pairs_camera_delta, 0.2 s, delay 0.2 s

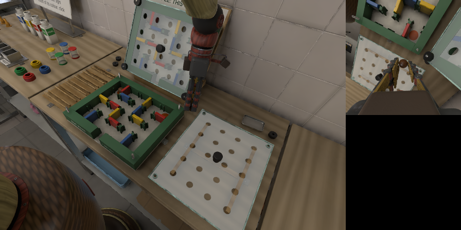R 66 -44 650, -10 79 61, 9 -60 80, 28. Base. Camera 1453, 5 -65 -76

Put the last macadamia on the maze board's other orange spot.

position x=-62 y=-15 z=+9 rotation rx=-1.5 ry=-19.5 rz=-24.3 grip=-4 | base forward=+0 left=+0 turn_left=+0.0
